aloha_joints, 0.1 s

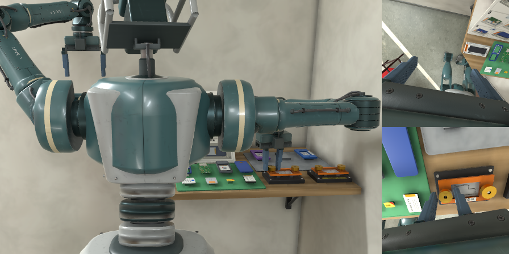R joints 53 92 -60 125 -93 84 -156, 322 -393 897, 1 0 -100, 17 -99 0, 34. L joints 153 40 -127 91 -45 100 -141, 409 240 1206, 0 0 -100, 0 -100 0, 110. Torso joints 357. Base. Camera -809 -69 1312, 97 -4 -23, -4 -100 1
[2.675, 0.692, -2.219, 1.587, -0.794, 1.743, -2.455, 1.00, 0.928, 1.613, -1.040, 2.183, -1.618, 1.459, -2.731, 0.31, 0.357, 0.000, 0.000, 0.000]

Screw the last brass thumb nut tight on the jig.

[2.675, 0.692, -2.219, 1.587, -0.794, 1.743, -2.455, 1.00, 0.928, 1.613, -1.039, 2.183, -1.618, 1.459, -2.731, 0.18, 0.357, 0.000, 0.000, 0.000]
